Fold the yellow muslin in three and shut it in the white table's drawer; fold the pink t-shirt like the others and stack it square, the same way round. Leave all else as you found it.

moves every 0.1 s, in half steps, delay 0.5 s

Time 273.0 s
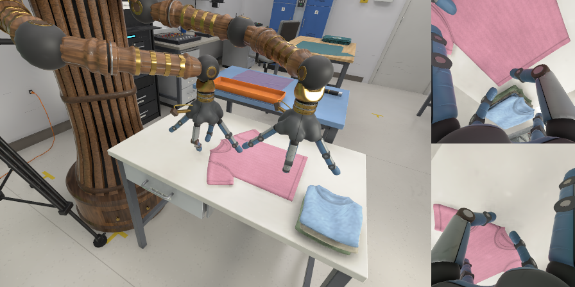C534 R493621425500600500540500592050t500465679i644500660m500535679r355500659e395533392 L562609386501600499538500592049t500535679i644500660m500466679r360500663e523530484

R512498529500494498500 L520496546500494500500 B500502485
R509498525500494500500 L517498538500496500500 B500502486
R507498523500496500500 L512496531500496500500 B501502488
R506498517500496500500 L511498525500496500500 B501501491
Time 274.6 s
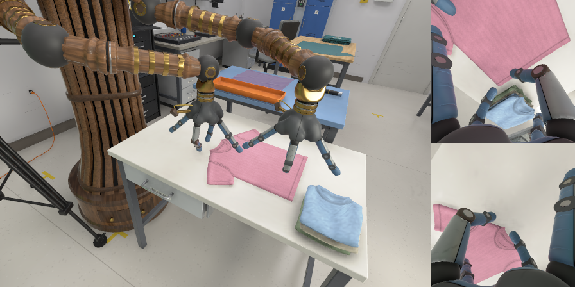C534 R493622425500600500540500592050t500465679i644500660m500535679r355500659e393534399 L562609386500600499539500592049t500535679i644500660m500466679r360500663e531531487

Rt500499500m500501500 L500496500t500501500m500498500
L502496500500498500500
R500498500 L504498497
R502498500 L507500495500496500500
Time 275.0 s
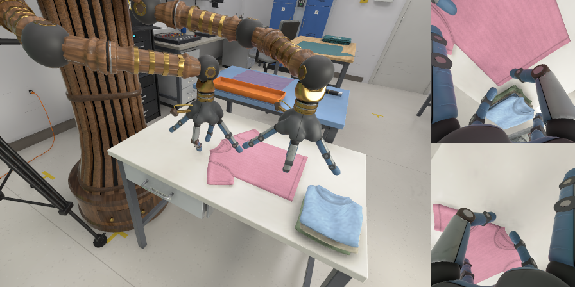C534 R493622425500600500540500592050t500465679i644500660m500535679r355500659e393534399 L562609386500600499538500592049t500535679i644500660m500466679r360500663e531531487

R502498500 L511502492
R504498497 L513504494500496498500
R505498495 L511506494500494498500
R507498495 L509506495500494500500
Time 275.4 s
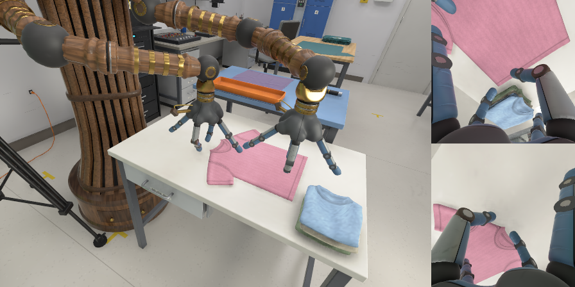C534 R493622425500600500540500592052t500464679i644500660m500535679r355500659e393534399 L563609386500600500537500593052t500536679i644500660m500464679r360500663e530531486

R509500495 L507508495500494500500
R513500492 L506510497500494498500
R515500492 L502512500500496498500
R519500489 L498514500
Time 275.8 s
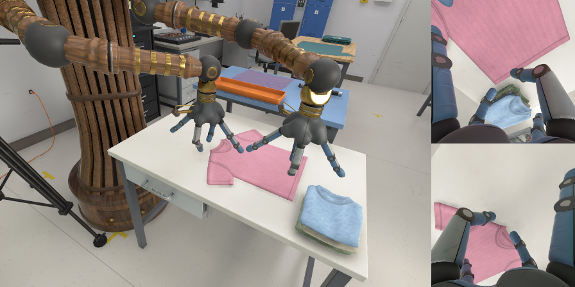C534 R494622424500600500540500592052t500464679i644500660m500536679r355500659e394534400 L566610384500600500535500594052t500536679i644500660m500464679r360500663e529531483

R520502487 L496518501500500500500
R523504489500500498500 L498522500
R523506489 L498526500
R519506489 L498528502
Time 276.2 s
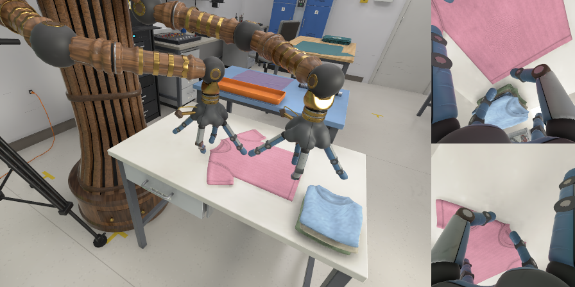C534 R498622423499600500540500592052t500464679i644500660m500536679r355500659e396535402 L568613383500600500530500595052t500536679i644500660m500464679r360500663e528533480

R515506490 L498526502
R511508492 L498524502e492510485
R506510497 L496522503
R502510498 L498518502
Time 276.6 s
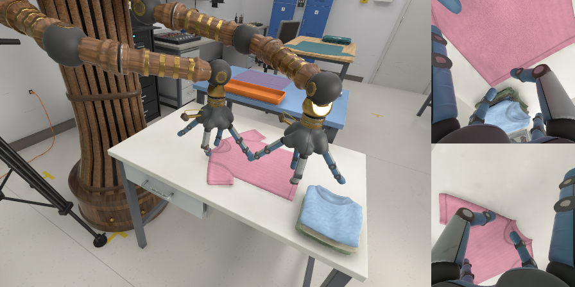C534 R503623420500600501540500592052t500464679i644500660m500536679r355500659e400536407 L568618383500600500530500595052t500536679i644500660m500464679r360500663e527535479

R500510500 L496514501
R500510500 L496510501
R498506500 L496506503
R496502501 L498502502
